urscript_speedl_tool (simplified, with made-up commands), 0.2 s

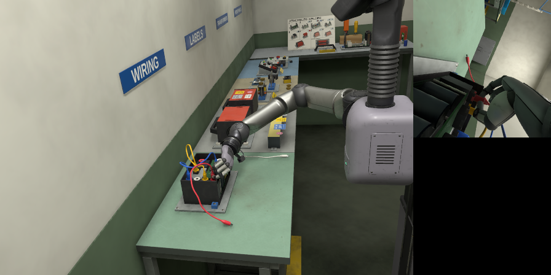R -55 574 987, -83 48 -30, 28 -13 -95, 0, tips 12 30 90, 16 47 92, 6 38 52, -9 37 46. Base. Camera 1523, -5 40 91, 99 12 0

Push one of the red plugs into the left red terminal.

speedl(in_tool([0.000, 0.000, 0.000, 0.00, 0.00, 0.00]), a=5)
rq_move(255)
set_thumb([-0.022, -0.083, 0.065])
set_index([-0.020, 0.074, 0.073])
set_middle([0.000, 0.000, 0.000])
set_ring([0.000, 0.000, 0.000])
set_base([0.000, 0.000, 0.00])
